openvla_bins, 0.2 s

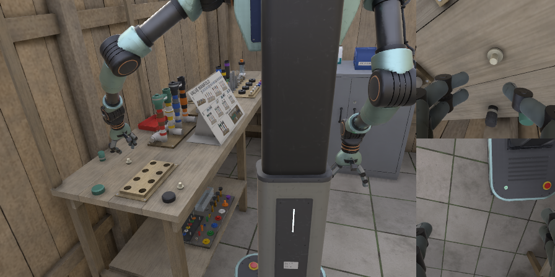R 529 174 1156, 8 90 44, -99 2 13, 126, tips 0 -75 146, 12 74 147, -12 74 147. L -371 43 1344, 0 65 76, -77 48 -42, 40, tips 0 29 145, 12 -28 146, -12 -28 147. Base. Camera 1451, -8 -90 -43

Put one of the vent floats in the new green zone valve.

128 128 128 128 128 128 255 128 128 128 128 128 128 128 128 128 128 132 128 129 128 128 81 128 128 128 128 128 128 128 128 128 128 128 128
